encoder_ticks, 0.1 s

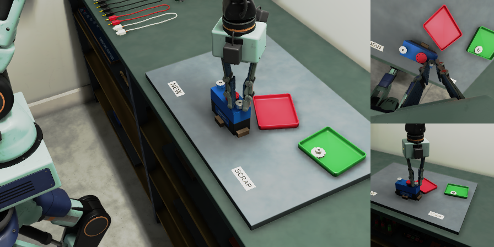R joints 4 28 -18 98 10 56 116, 510 -148 115, 1 0 -100, 63 -77 0, 20. Torso joints 283. Base. Camera 78 -808 761, 31 68 -67, 88 -47 -7
2092,2364,1849,3158,2162,2684,3364,20,283,0,0,2048

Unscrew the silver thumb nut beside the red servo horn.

2128,2362,1898,3154,2132,2680,3150,14,283,0,0,2048
